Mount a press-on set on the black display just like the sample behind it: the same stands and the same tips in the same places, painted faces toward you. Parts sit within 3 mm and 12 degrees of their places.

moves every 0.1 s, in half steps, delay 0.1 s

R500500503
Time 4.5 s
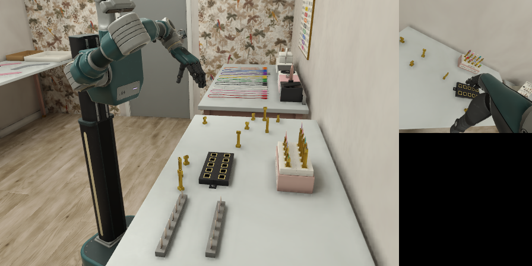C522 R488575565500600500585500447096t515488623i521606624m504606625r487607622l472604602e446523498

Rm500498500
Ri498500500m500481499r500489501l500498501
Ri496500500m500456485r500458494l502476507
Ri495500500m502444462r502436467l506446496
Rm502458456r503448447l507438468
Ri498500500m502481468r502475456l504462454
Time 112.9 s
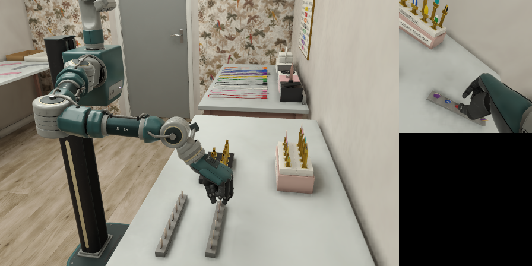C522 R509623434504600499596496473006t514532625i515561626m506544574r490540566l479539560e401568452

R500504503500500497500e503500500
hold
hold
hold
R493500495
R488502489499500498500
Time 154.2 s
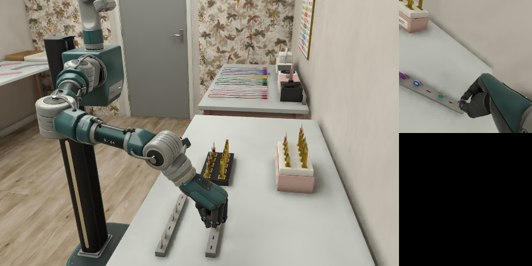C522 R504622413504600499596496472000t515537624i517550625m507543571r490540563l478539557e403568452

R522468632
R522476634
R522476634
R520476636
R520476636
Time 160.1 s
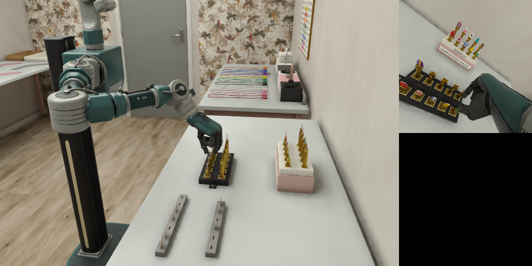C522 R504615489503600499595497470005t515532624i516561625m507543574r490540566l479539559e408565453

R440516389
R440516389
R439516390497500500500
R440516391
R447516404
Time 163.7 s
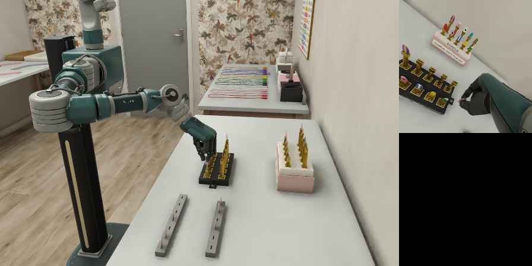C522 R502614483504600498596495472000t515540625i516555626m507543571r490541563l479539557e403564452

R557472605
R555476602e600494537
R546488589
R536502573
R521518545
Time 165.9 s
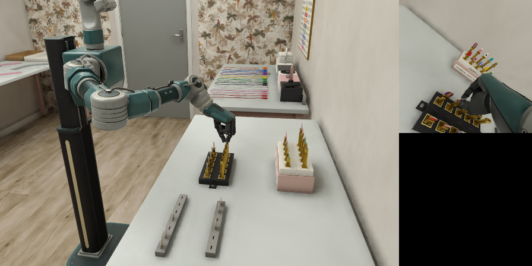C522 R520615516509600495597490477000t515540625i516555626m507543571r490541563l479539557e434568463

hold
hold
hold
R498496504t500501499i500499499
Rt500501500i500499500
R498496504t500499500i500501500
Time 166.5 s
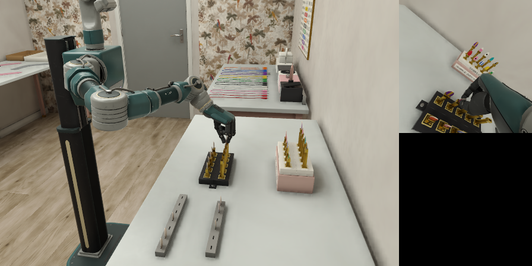C522 R520615516509600495597490477000t515540624i516555625m507543571r490541563l479539557e434568463

R498496501t500498500i500502500
R498494501t500497500i500503500
R498492501t500497500
R496472495t500494500i499505500m500500501r500500501l500500501
R490452482m500500502r500500502l500500502e483472488
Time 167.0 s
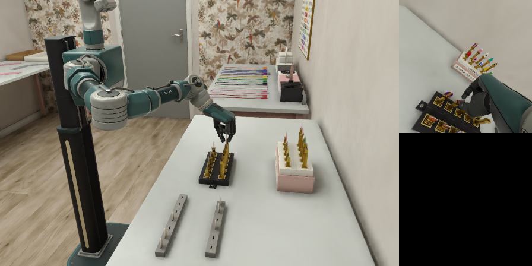C522 R520614516509600495597491477000t514537625i516558626m507543571r490541563l479539557e434568463

R474454446
R455474410501500502500i500501500m499500502
R444496386501502502500r500499501l500500501
R441512380501502502500
R443520382
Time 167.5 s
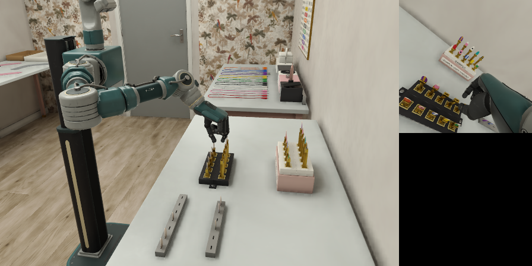C522 R510607495508600496597491476005t515532625i516561626m506543574r490540566l479539559e418564455

R444520380501502502500
R443520382
R443520382500502503500
R443520382500502503500
R444520380
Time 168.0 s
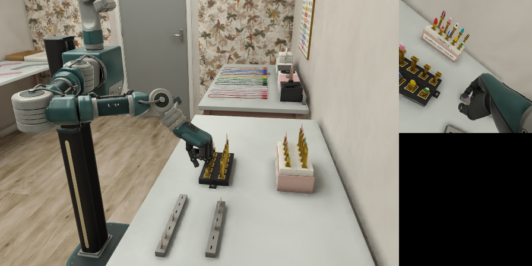C522 R496613463506600497596493475005t515532625i516561626m506543574r490540566l479539560e390564451

R443520379501502502500
R441520380
R443520382500502503500
R445520385500502503500
R450520397
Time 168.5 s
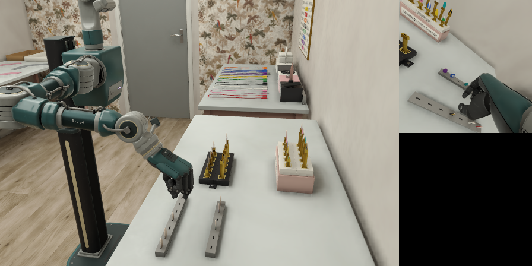C522 R481619431505600498596495473005t515532625i516561626m506543574r490540566l479539560e375561452

R458520416500502500500
R473524447
R485528476
R495518494498500501500
hold
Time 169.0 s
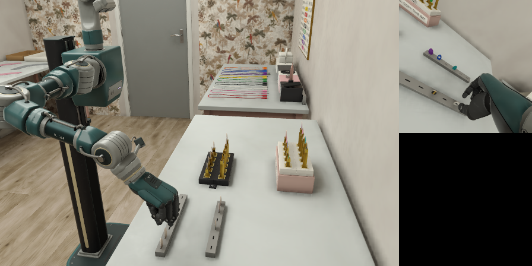C522 R474625415504600499596495472005t515532625i516561626m506543574r490540566l479539560e374561452

hold
hold
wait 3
R499498506
hold
hold
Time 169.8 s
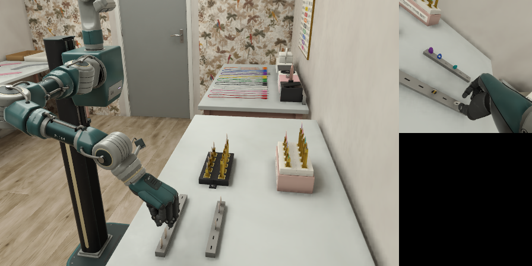C522 R474626415504600498596496472005t515532625i516561626m506543574r490540566l479539560e374561452

hold
R498514504t500506500i500495500
R499528506502500499500
R499530506i500494500
R498522504t501505500i501494500
R498512504t501505500i501494500
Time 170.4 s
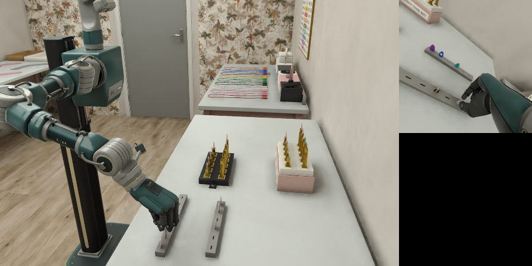C522 R474630415505600499596495472000t515538625i516556626m506543574r490540566l479539560e375561452

R498506504t500503499i500496499
Ri500496498m500500499r500500499l500500499
Rm500500498r500501498l500500498
Rm501500497
Rt501503499i501498499r500501498l501500498
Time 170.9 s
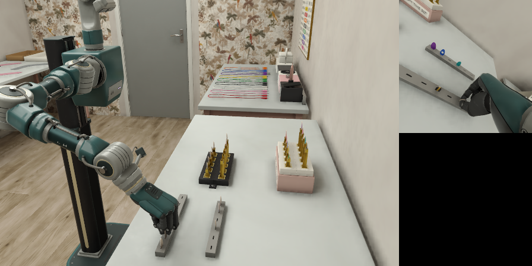C522 R474632415505600499596495472000t515539624i516553625m506543573r490540565l478539559e375562452

R498494504
R502476509
R508454519
R524450552
R541458585
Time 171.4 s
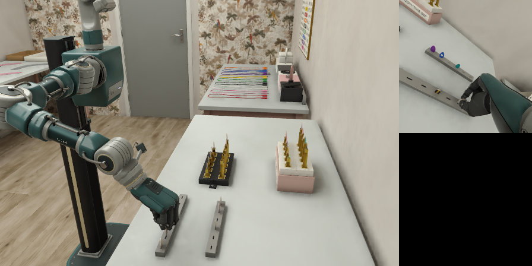C522 R475628417505600499596495472000t515539624i517554625m507543571r490541563l479539557e374561452

R553468606
R555474612
R554476614
R552478612500498500500
R552478612
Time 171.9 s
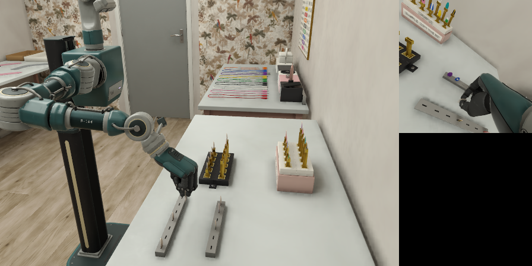C522 R487620442504600499596496472000t515539624i517554625m507543571r490541563l479539557e379562451

R554478614
R554478614e574512499
R554478614e579508503
R552478612
R552478612
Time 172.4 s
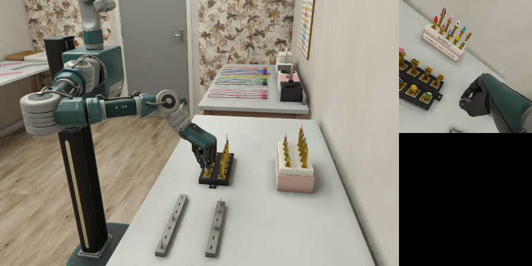C522 R502614471504600499596496473000t515539624i517554625m507543571r490541563l479539557e397566451

R554478611
R551480608
R543484594
R535490578e570500529
R522504549
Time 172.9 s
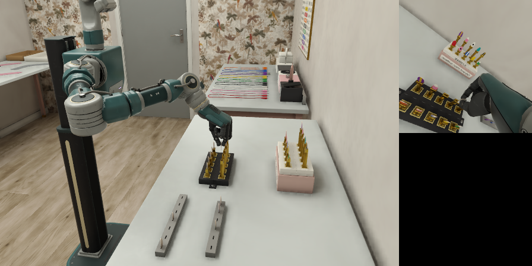C522 R515609499504600499596496473000t515539624i517554625m507543571r490541563l479539557e422569457

R510516525
R500516510
hold
hold
hold
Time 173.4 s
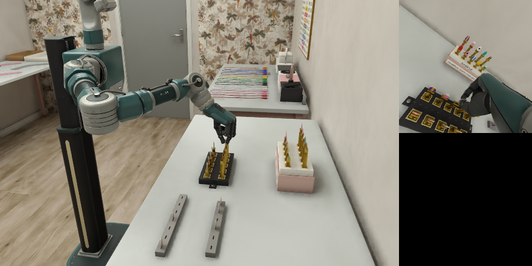C522 R518611506504600499596496473000t515539624i517554625m507543571r490541563l479539557e428569460

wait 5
R498500501
hold
hold
hold
R497500503499504498500
R495506504497508497500
R495508507496508495500
R497508505
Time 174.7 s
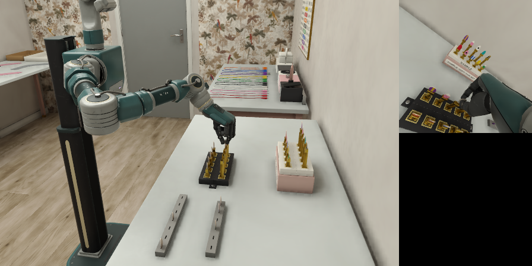C522 R518612506505600497595494470000t515539624i517554625m507543571r490541563l479539557e428570460

R497506503
R497508503
R497506503
R498506504
R500504503
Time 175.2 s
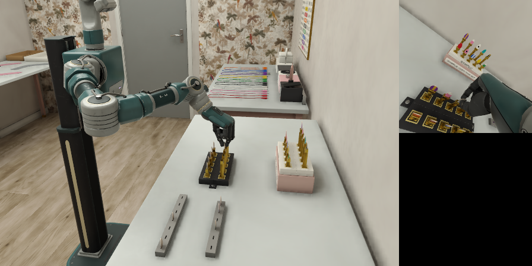C522 R518614506506600497595493469000t515539624i517554625m507543571r490541563l479539557e429571460

R498504501
hold
hold
hold
Rt501502500i500498500m500500499
R500496503t500501500i500499500m500500499
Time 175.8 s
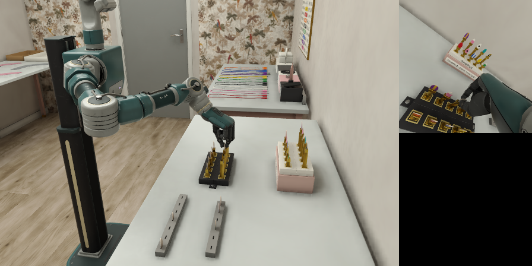C522 R518615506506600497595493469000t515540624i517554625m507543571r490541563l479539557e428571460

Rt500499500i500501500m500500501
R497496503t500498500m500500501
R497494503t500498500i500502500
R498490501t500497500i500503500
R498474491t500496500i499505500r500500501l500500501
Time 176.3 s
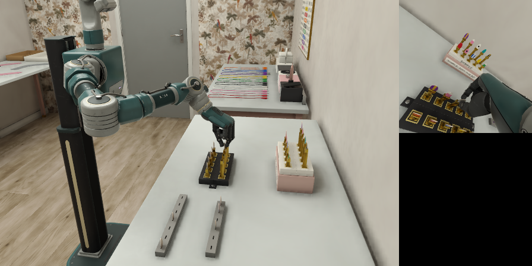C522 R518614506506600496595493468000t515537624i517556626m507543571r490541563l479539557e428571460

R495458475t500496500m500500502r500500502l500500502
R488470435i499503500
R482496396501498502500
R478514371t500499500m499500501r500499501l500500501e415488468
R478520368501498502500
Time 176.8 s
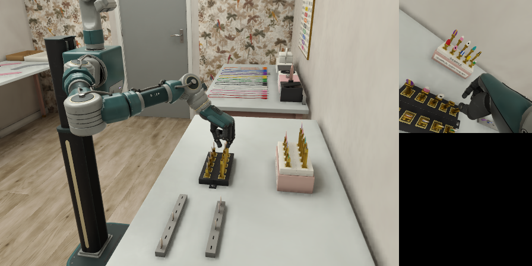C522 R516610489505600497595494469004t515533624i516560626m507543573r490541565l479539559e420569456

R479524370
R479524370500498500500
R478524368500498500500
R478524368500498500500
R479524370
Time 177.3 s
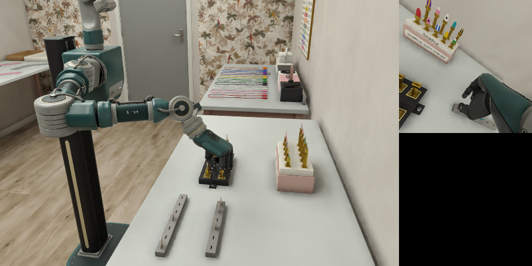C522 R510616454505600498596495471004t515533624i516560626m506543574r490540566l479539559e403567452

R479524373500500500500
R480522387498498501500
R482524409498498501500
R490526444
R494526474e511504501
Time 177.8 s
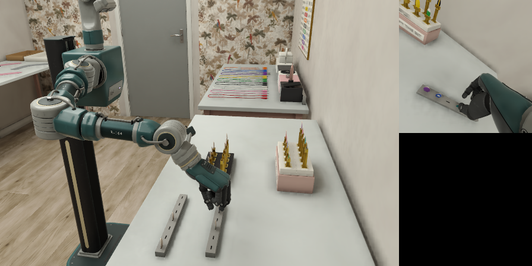C522 R506623424504600499596496472004t515533624i516560626m506543574r490540566l479539559e400569452

R497516493e504502502
R497504500e503498500
hold
hold
hold
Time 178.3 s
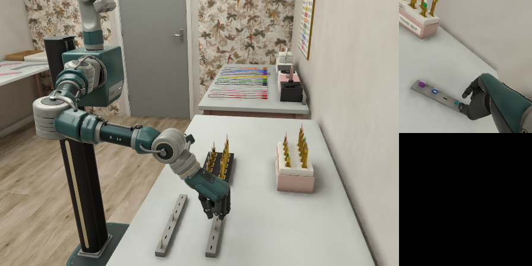C522 R506626422504600499596496472004t515533624i516560626m506543574r490540566l479539559e401569452

R498512504t500503500i500497500
R498526504501500502500t500505500i500495500
R498530504t500505500i500495500
R497522503t500505500i501494500
R498512504t500505500i501494500
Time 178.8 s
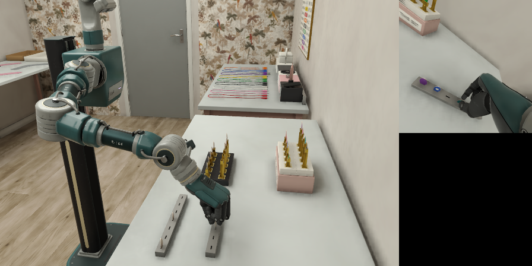C522 R506631422503600499596497472000t515537625i516556626m506543574r490540566l479539559e402570452

R498504504t500505500
Rt500502499
Rt500503499i500497499m500500499r500500498l500500499
Rt501503498i500498499m500500498l500500498
Rm501500497r500500498
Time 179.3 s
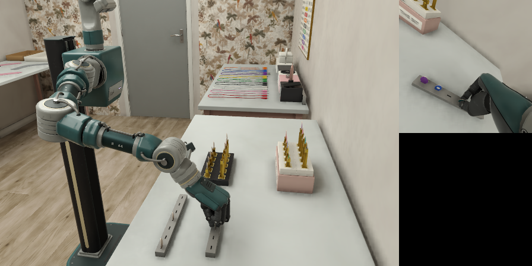C522 R506632422504600499596496472000t515538625i517552626m506543573r490540565l479539559e402570452

R498496504r500501498
R499474508
R501450520
R506434552
R511436586
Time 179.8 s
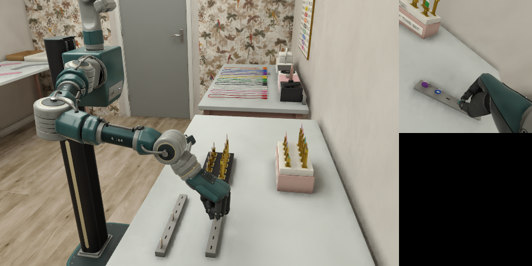C522 R506626425503600499596496472000t515537625i517551625m507543571r490541563l479539557e402569452

R517448610
R519460621
R518468627
R518468627
R517470625e535494505
